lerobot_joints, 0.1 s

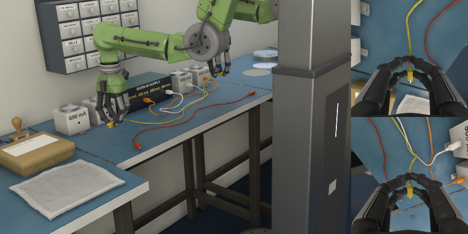R joints 4 -39 61 73 38 -115 59, 379 -223 858, 1 -1 -100, 90 -43 1, 0, tips 19 -3 147, 18 7 148, -18 13 146, -18 -11 146. L joints 16 -19 28 89 140 117 141, 389 289 825, 3 2 -100, -96 -28 -4, 0, tips 19 6 148, 18 -5 147, -18 -10 146, -18 14 146. Torso joints 807. Base. Camera -578 1012 1248, 66 -67 -34, -73 -68 -7
{"right_j1.pos": 4.4, "right_j2.pos": -39.3, "right_j3.pos": 61.0, "right_j4.pos": 73.0, "right_j5.pos": 37.9, "right_j6.pos": -115.5, "right_j7.pos": 59.2, "right_grip.pos": 0, "right_thumb_x.pos": 18.8, "right_thumb_y.pos": -3.5, "right_thumb_z.pos": 146.9, "right_index_x.pos": 18.4, "right_index_y.pos": 6.8, "right_index_z.pos": 147.9, "right_middle_x.pos": -18.4, "right_middle_y.pos": 12.6, "right_middle_z.pos": 146.4, "right_ring_x.pos": -18.4, "right_ring_y.pos": -10.9, "right_ring_z.pos": 145.7, "left_j1.pos": 16.3, "left_j2.pos": -19.4, "left_j3.pos": 28.1, "left_j4.pos": 88.7, "left_j5.pos": 140.4, "left_j6.pos": 116.9, "left_j7.pos": 140.8, "left_grip.pos": 0, "left_thumb_x.pos": 18.8, "left_thumb_y.pos": 6.2, "left_thumb_z.pos": 147.6, "left_index_x.pos": 18.4, "left_index_y.pos": -5.1, "left_index_z.pos": 147.2, "left_middle_x.pos": -18.4, "left_middle_y.pos": -9.8, "left_middle_z.pos": 145.9, "left_ring_x.pos": -18.4, "left_ring_y.pos": 13.6, "left_ring_z.pos": 146.0, "t1.pos": 806.9, "forward.pos": 0.0, "left.pos": 0.0, "turn_left.pos": 0.0}

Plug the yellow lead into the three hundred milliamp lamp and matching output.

{"right_j1.pos": -2.0, "right_j2.pos": -37.3, "right_j3.pos": 60.8, "right_j4.pos": 71.7, "right_j5.pos": 38.9, "right_j6.pos": -116.9, "right_j7.pos": 52.9, "right_grip.pos": 0, "right_thumb_x.pos": 18.7, "right_thumb_y.pos": 21.3, "right_thumb_z.pos": 131.4, "right_index_x.pos": 18.4, "right_index_y.pos": -29.9, "right_index_z.pos": 123.1, "right_middle_x.pos": -18.4, "right_middle_y.pos": -21.3, "right_middle_z.pos": 126.6, "right_ring_x.pos": -18.4, "right_ring_y.pos": 21.0, "right_ring_z.pos": 127.0, "left_j1.pos": 15.6, "left_j2.pos": -19.8, "left_j3.pos": 28.8, "left_j4.pos": 88.5, "left_j5.pos": 142.0, "left_j6.pos": 115.9, "left_j7.pos": 130.1, "left_grip.pos": 0, "left_thumb_x.pos": 17.9, "left_thumb_y.pos": -20.4, "left_thumb_z.pos": 131.8, "left_index_x.pos": 18.4, "left_index_y.pos": 30.0, "left_index_z.pos": 123.8, "left_middle_x.pos": -18.4, "left_middle_y.pos": 22.5, "left_middle_z.pos": 126.2, "left_ring_x.pos": -18.4, "left_ring_y.pos": -19.3, "left_ring_z.pos": 127.4, "t1.pos": 806.9, "forward.pos": 0.0, "left.pos": 0.0, "turn_left.pos": 0.0}
